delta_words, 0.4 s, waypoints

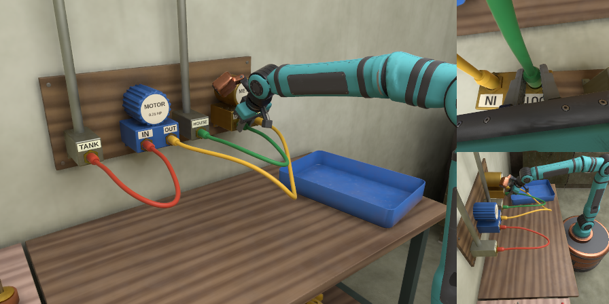R 49 383 1202, -26 78 57, -80 16 -58, 23. Camera 1392, 0 37 93, 100 1 0

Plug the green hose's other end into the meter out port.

R left 10 down 2 away 13 tipaway 1 tipleft 1 close 23
